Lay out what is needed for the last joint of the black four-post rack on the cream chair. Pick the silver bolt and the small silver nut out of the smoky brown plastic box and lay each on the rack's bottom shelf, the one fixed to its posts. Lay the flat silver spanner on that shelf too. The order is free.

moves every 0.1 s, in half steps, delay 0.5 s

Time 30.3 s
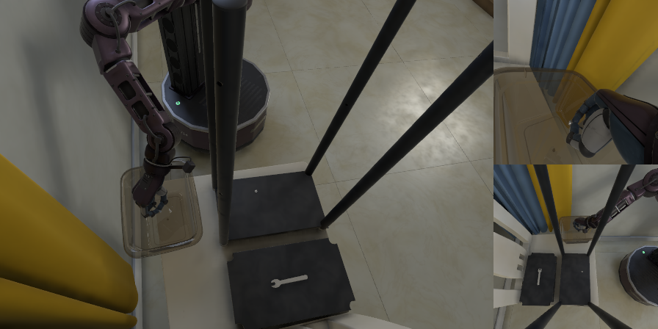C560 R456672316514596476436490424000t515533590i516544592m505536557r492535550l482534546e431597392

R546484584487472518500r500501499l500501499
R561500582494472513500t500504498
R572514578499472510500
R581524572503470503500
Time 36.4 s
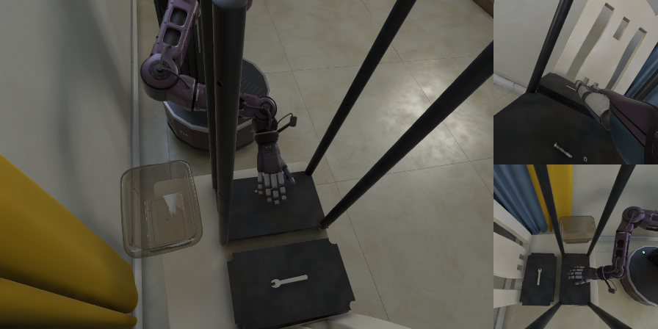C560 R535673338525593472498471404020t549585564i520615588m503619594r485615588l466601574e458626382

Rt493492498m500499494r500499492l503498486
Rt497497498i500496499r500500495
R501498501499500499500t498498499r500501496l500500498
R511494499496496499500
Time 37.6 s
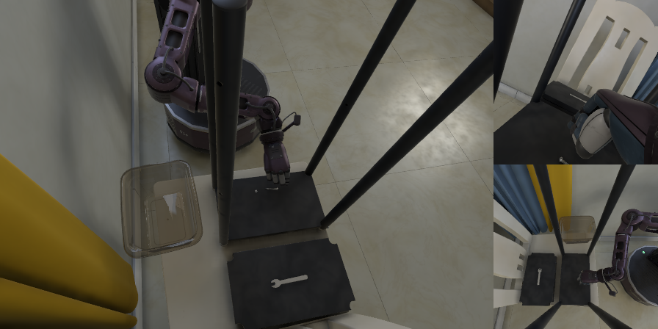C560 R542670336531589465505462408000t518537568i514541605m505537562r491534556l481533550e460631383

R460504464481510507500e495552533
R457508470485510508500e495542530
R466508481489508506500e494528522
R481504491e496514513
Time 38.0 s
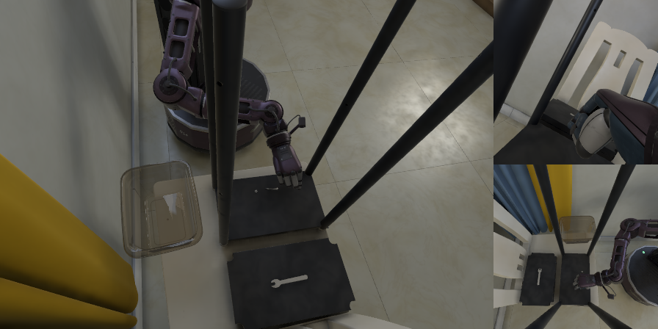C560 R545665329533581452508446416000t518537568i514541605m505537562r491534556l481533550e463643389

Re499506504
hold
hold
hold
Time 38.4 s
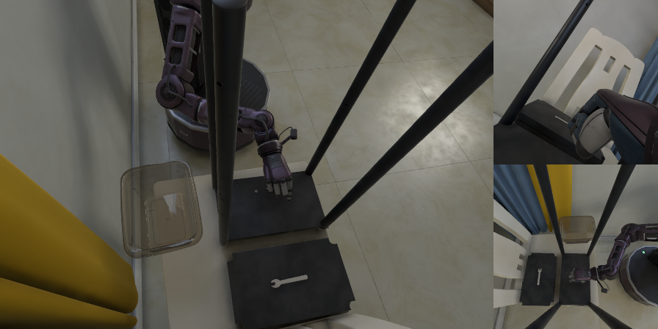C560 R537666322526577441507438422000t518537568i514541605m505537562r491534556l481533550e461652394

hold
hold
hold
hold
Re498506496
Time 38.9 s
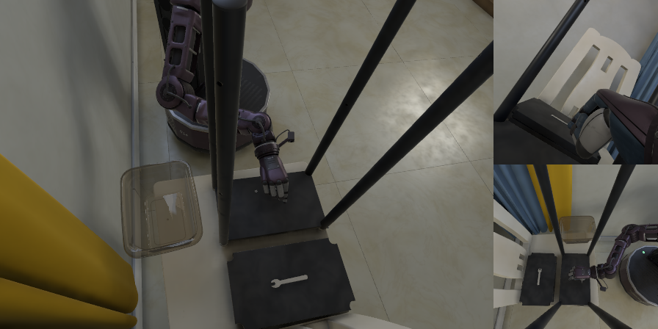C560 R536666322526576440506437422000t518537568i514541605m505537562r491534556l481533550e461653395

Re498510493
Re498514493
Re498514493
Re500516492
Re498520490
Re498522490
R500496503e499524489
Re499524489
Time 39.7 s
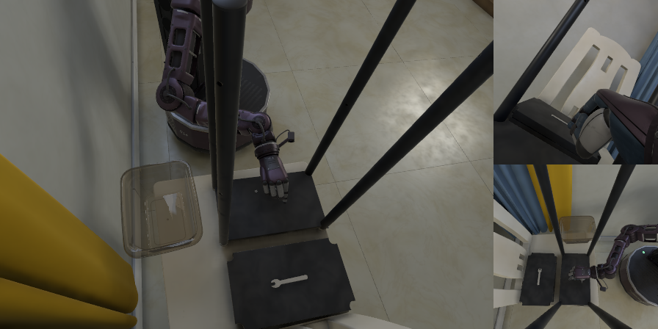C560 R536667322526576440506437422000t518537568i514541605m505537562r491534556l481533550e461654394

Re502524489
Re502524489
Re502526489
Re505526488
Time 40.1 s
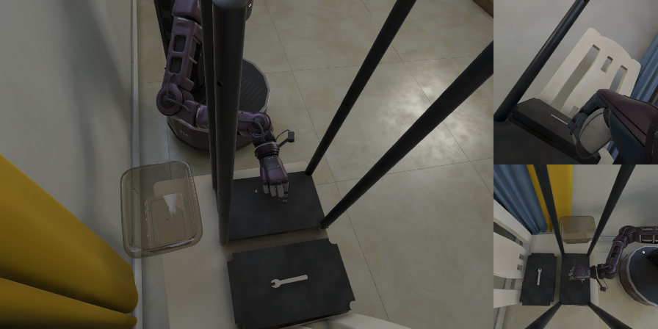C560 R536666322526576440506437422000t518537568i514541605m505537562r491534556l481533550e461660392

Re505526488
Re505526488
Re507528490
R500498500e507526490
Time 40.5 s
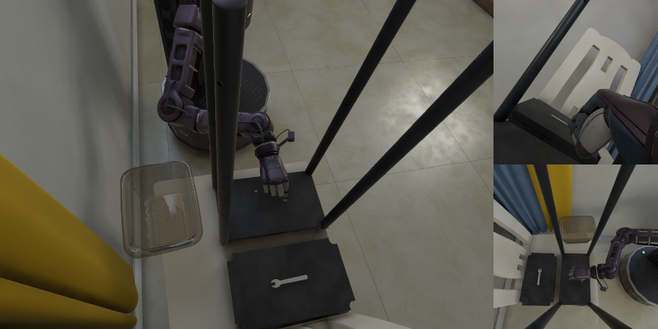C560 R536666322526576440506437422000t518537568i514541605m505537562r491534556l481533550e461665389

Re508526491
Re508526491
Re508526491
Re509526490
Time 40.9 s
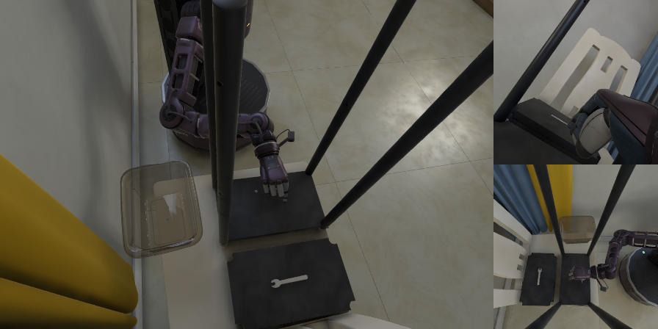C560 R536666322526576440506437422000t518537568i514541605m505537562r491534556l481533550e462671387

Re509524492
Re508520494
R501500501e507516495
Re504514496
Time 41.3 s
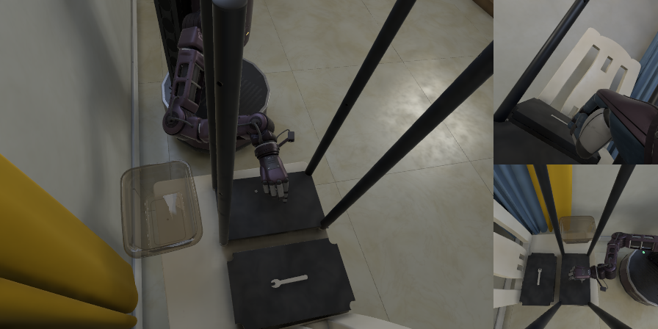C560 R536666322526576440506437422000t518537568i514541605m505537562r491534556l481533550e464676385

hold
R499500501e501508499
hold
hold
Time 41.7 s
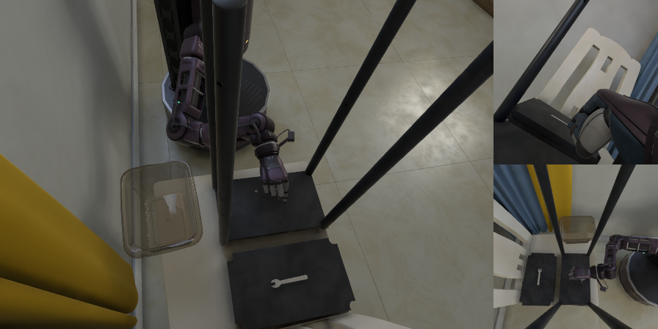C560 R536666322526576440506437422000t518537568i514541605m505537562r491534556l481533550e466680384

hold
hold
R516502479501488496500
R529504453504478490500
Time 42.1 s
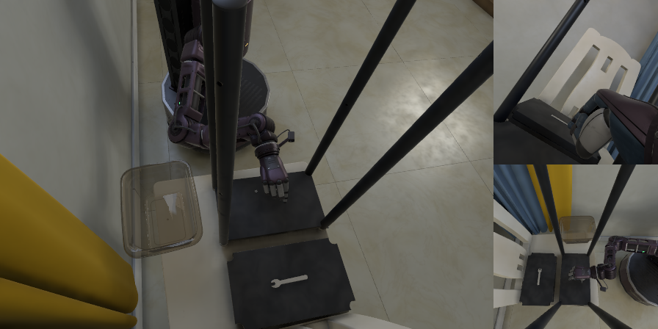C560 R536666322526576440506437422000t518537568i514541605m505537562r491534556l481533550e466682383

R531506429503476484500
R525508418501484484500
R512512409496500486500
R499514405492516488500
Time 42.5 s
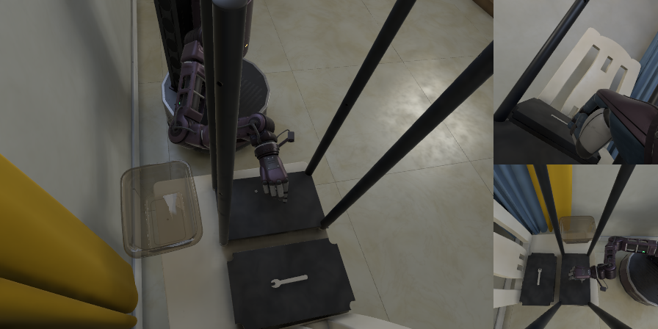C560 R537667321528576441508437422000t518537568i514541605m505537562r491534556l481533550e467682383

R491514408488524489500
R488514414488526492500
R489514423488524495500
R491512433490522496500
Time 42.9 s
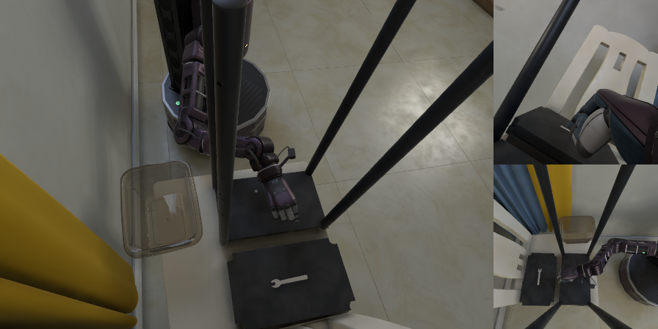C560 R543668306541574447511438422000t518537568i514541605m505537562r491534556l481533550e471681382

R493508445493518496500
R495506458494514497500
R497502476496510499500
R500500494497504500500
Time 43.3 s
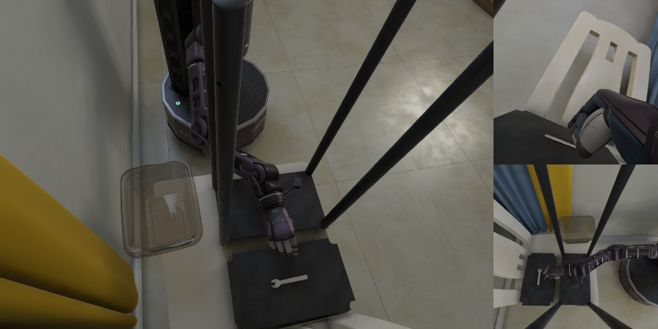C560 R541671287536568436495433426000t518537568i514541605m505537562r491534556l481533550e483680382

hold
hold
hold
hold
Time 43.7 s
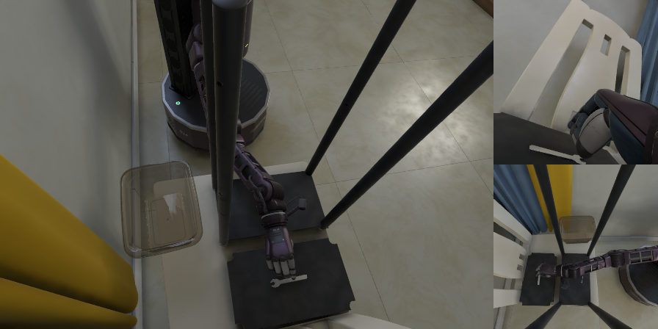C560 R539673276530564429485430430000t518537568i514541605m505537562r491534556l481533550e497671382

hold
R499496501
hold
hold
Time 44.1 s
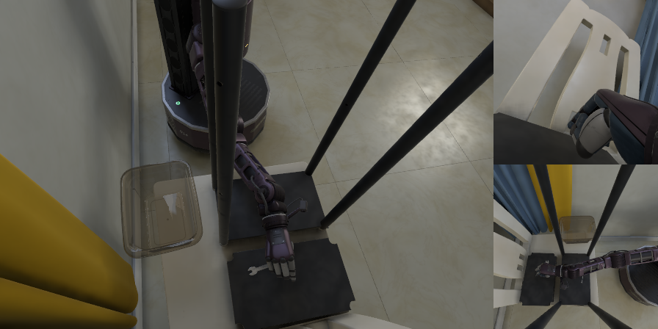C560 R539673276529564429485429431000t518537568i514541605m505537562r491534556l481533550e498671382

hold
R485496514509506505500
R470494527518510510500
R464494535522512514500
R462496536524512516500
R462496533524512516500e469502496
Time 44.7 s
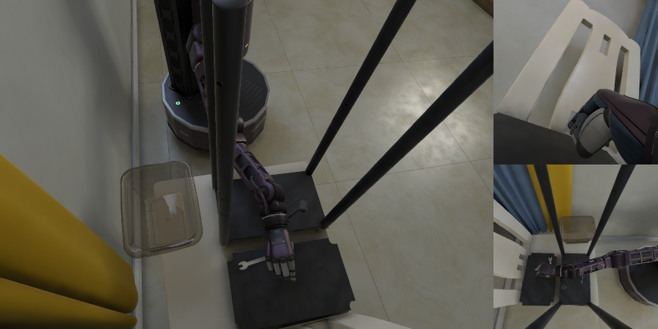C560 R539673276529564429485429431000t518537568i514541605m505537562r491534556l481533550e498671382

R462496533524510516500
R465494530522508514500
R475496526519506512500
R484496515512504508500
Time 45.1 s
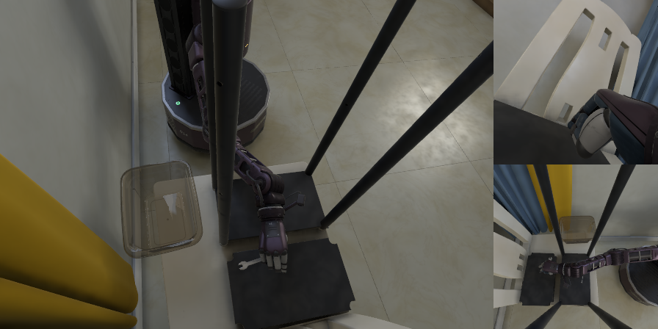C560 R532673282518575436485438423000t518537568i514541605m505537562r491534556l481533550e491675382

hold
hold
hold
R500512503
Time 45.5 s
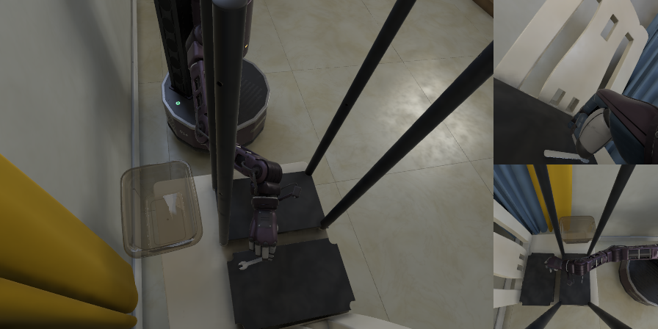C560 R525673288507584447486448416000t518537568i514541605m505537562r491534556l481533550e487675381

R502528504499502501500
R500534503
R500530503
R500526503
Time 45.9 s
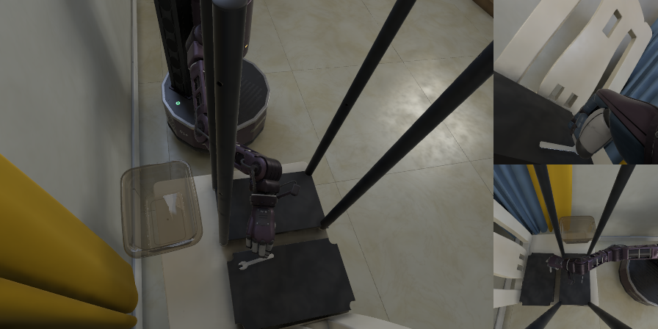C560 R524673289505586450486451414000t518537568i514541605m505537562r491534556l481533550e487674381

R501522501
R500516500
R499512501
hold
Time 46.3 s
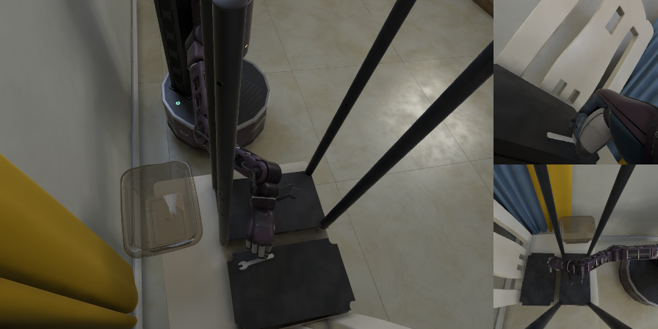C560 R524679289504586449485450415000t518537568i514541605m505537562r491534556l481533550e486678382

hold
Ri500499500
hold
hold
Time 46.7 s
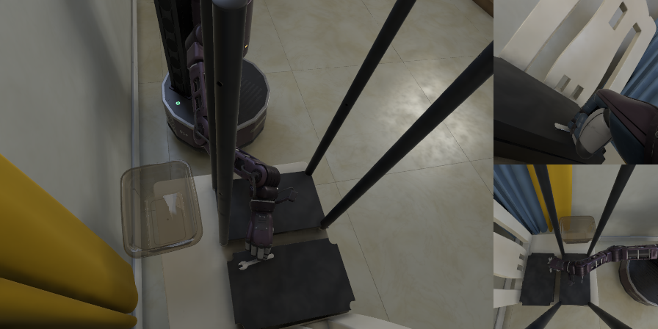C560 R524683289504586449485450415000t518537568i514541605m505537562r491534556l481533550e486679382

R513500504500506497500
R525500509498514496500
R535500512498516493500i500498499
R535500512498516493500
R536502511498518493500
R536502511500518494500
R532502510500516494500i501496499
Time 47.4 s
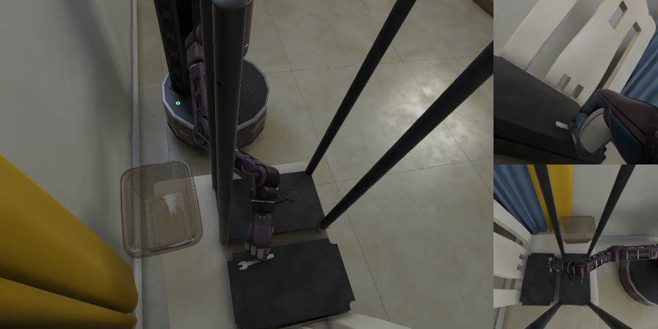C560 R525683290503586449482450415000t518537568i514541605m505537562r491534556l481533550e488679383

R527500508500514494500
R516484506501506496500i501495498
R506468503504498496500i500497499
R493466496508488491500i500501500
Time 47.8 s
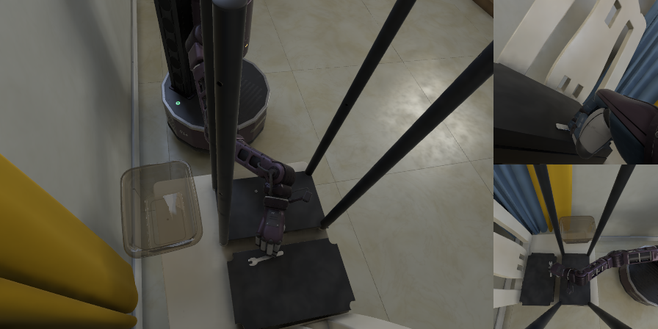C560 R532683292501585448470450419000t518537568i514542605m505537562r491534556l481533550e498677384

R487476494513480488500
R485484492516474485500i500501500
R485486492518474486500
R485488492518474486500i500501500
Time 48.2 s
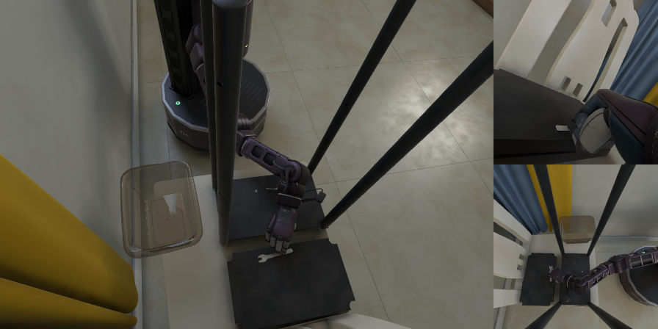C560 R537682293500586448463452421000t518537568i515537604m505537562r491534556l481533550e503674385

R485488492519474488500
R487488494519474488500
R487486494519476488500i499500500
R491492498512486492500
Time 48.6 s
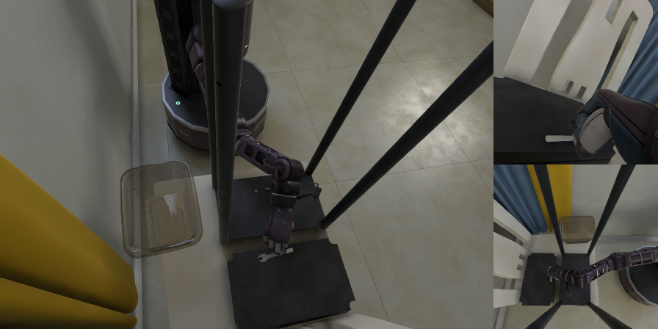C560 R535678292513589456469462413000t518537567i515538604m505537562r491534556l481533550e499672383

R497494500505494497500i500501501
R499498501i500502501
hold
hold
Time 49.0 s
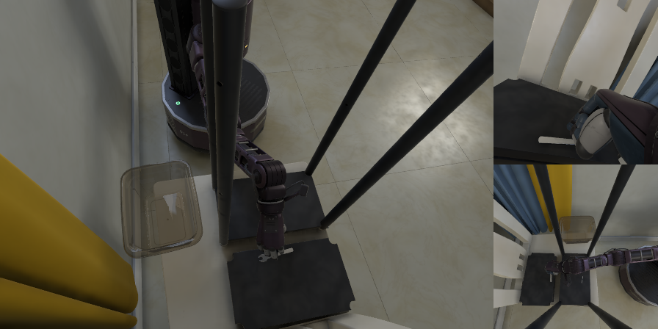C560 R533676291529592475486478403000t518537567i515537604m505537562r491534556l481533550e495665380

Rt500500502i499503501
Rt499498515i498515503
Rt497484532i497532503
Rt496464533i499541499l501500500
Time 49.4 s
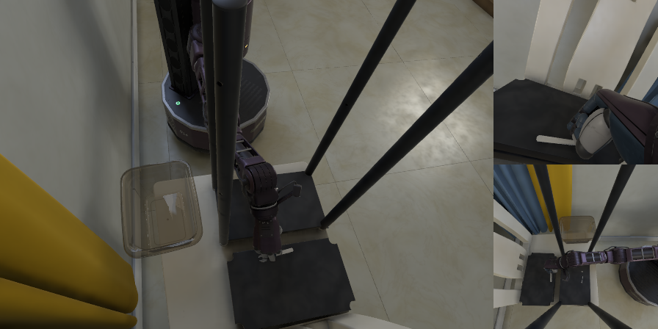C560 R532675290532593481490483402000t518537567i515539604m505537562r491534556l481533550e495663380

Rt496457519i500535496
Rt498469505
Rt499485499
Rt500494499i500506498
Rt500497499
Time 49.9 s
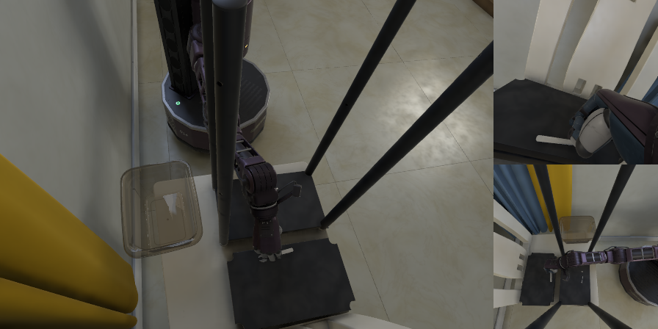C560 R532675290532593480490483402006t516530592i512561608m505537562r491534556l481533550e495663380

hold
Rt500506501i500495500
Rt500512498i500488493
Rt500515492i500489491
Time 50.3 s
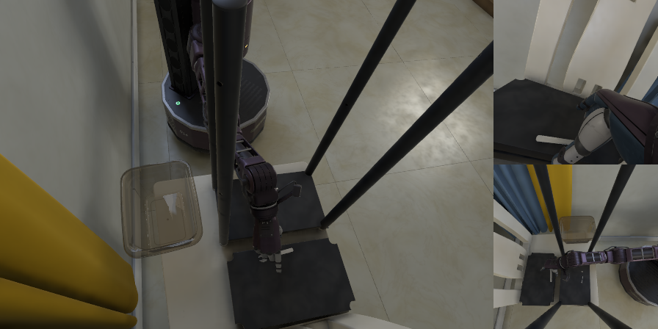C560 R532675290532593480490483402058t513490604i513586605m505537562r491534556l482533550e495663380

Rt500513487i500492486
Rt500510489i500492491
Rt500510494i501490495
Rt501510498i501490499
Rt501505499i501495499
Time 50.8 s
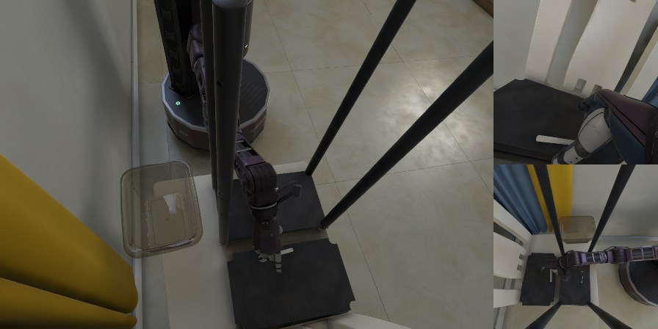C560 R532675290532593480490483402049t513496604i513579606m505537562r491534556l482533550e495663380

Ri500495500
hold
Ri500497500
Rt500503500i500499500
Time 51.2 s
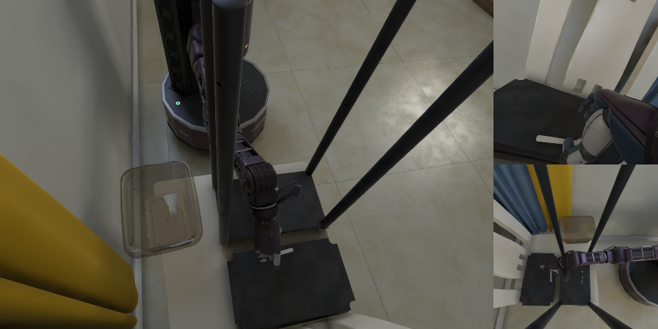C560 R532675290532593480490483402026t513512591i513566592m505537562r491534556l482533550e495663380

Rt500504500
Rt500502500i501497499r500500499
Rt500507498i501491497m501500498r500500498l500500498
Rt500502499i500497499m501500500r500500499l500500499
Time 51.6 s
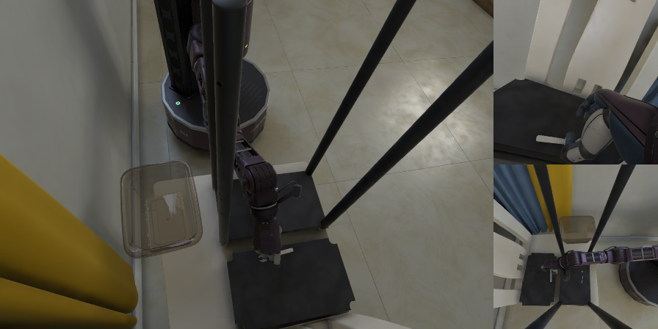C560 R532675290532593480490483402017t514517590i514558592m505537562r491534556l482533550e495663380

Rt500500501i499503501m500500501
Rt500498501r500500501l501500501
hold
Ri500501500
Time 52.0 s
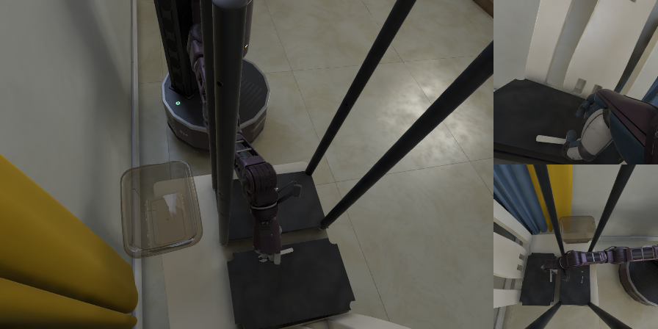C560 R532675290532593480490483402013t514521590i515556591m505536562r491534556l482533550e495663380

R501508501503500500500
R501524501508500500500
R501534501511500499500
R500536503511498499500
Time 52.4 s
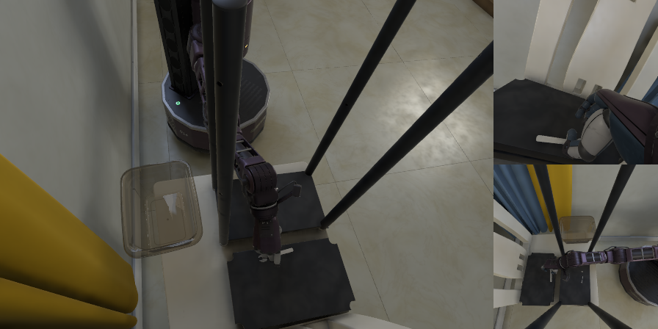C560 R532675290532593480490483402012t514522590i514557592m505536563r491534555l482533550e495663380

R500532503
R500526503503500500500
R500522503
R500516503
R501508501
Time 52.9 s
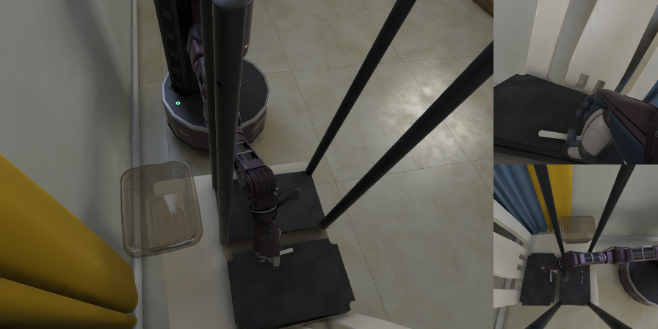C560 R532681290533594486490489401012t514522590i514557591m505536563r491534556l482533550e496661380

hold
Rt500499501
hold
Rt500499502
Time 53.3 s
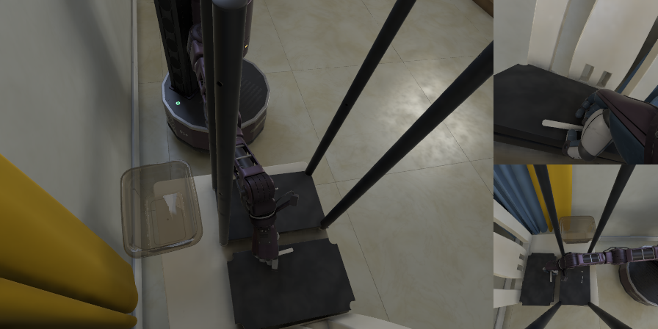C560 R532686291533594488490491401012t514522590i514557591m505536563r491534556l482533550e496663380

Rt500504501i500495500
hold
Ri500495500
Rt500502501i501495500
Rt500502501i501495500
Ri501495500
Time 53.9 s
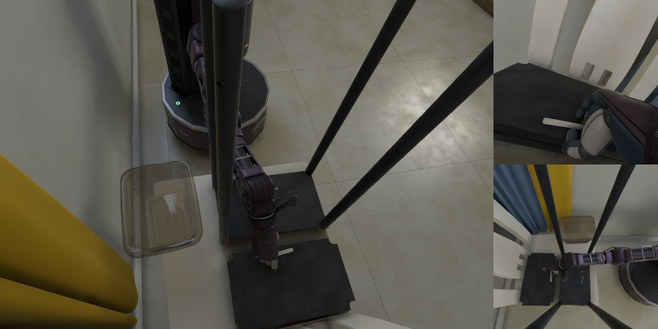C560 R532686291533594488490491401012t514522590i514557591m505536563r491534556l482533550e496663380

Rt499497501i500495500
Ri500495500
Rt499498500i500499499
Rt500502500i501498498m500500499r500500499l500500499
